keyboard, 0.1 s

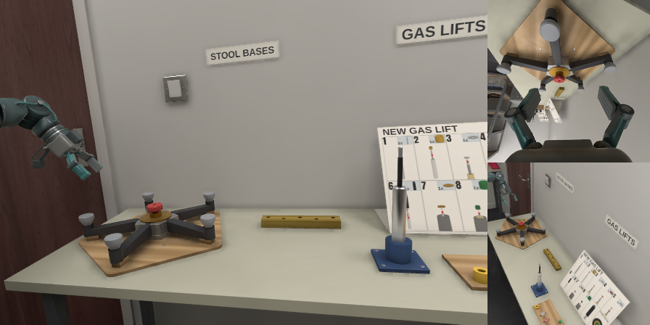R -445 149 835, 58 81 9, -15 0 99, 96. Base. Camera 343, -1 17 98, 100 7 0

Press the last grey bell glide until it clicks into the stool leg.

esc
